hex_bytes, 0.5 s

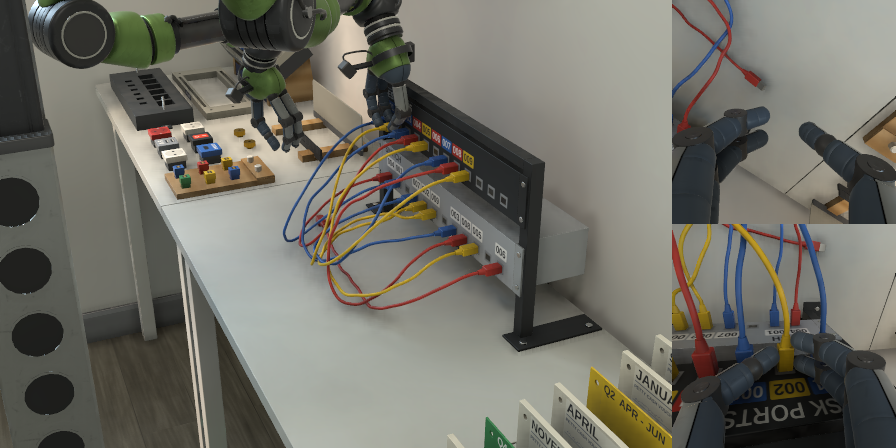R 74 521 1468, 1 99 17, -46 -15 87, 10, tips 0 -12 143, 12 14 146, -12 15 146. L -116 591 1573, 26 96 -11, -68 26 68, 26, tips 0 22 145, 12 -21 146, -12 -21 147. Base. Camera 1527, -1 43 90, 100 3 0

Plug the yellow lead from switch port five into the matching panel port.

AA37376376B969A780D7D8007F880980080F8008008008008097DE92F6B771D43ACA08008008008008008008008008007FB801802
